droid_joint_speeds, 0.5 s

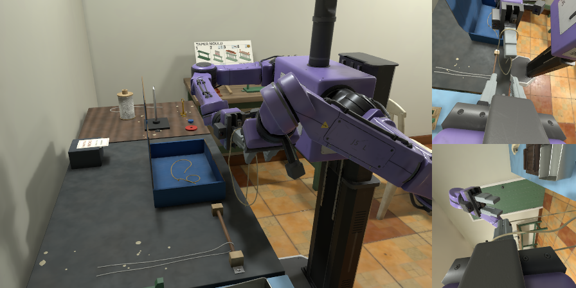R joints 90 11 86 102 7 -11 -3, 342 268 287, -19 98 -6, 1 -6 -100, 0. L joints 136 101 72 114 0 -127 -14, 348 349 303, -1 -66 -75, -100 0 1, 32. Torso joints 713. Base. Camera 560 968 626, -18 -89 -42, -98 19 0

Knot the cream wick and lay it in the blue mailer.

[0.00, 0.00, 0.00, 0.00, 0.00, 0.00, 0.00, 1.00, -0.22, -0.34, -0.35, -0.45, 0.55, -0.10, -0.67, 0.66, 0.000, 0.000, 0.000, 0.000]
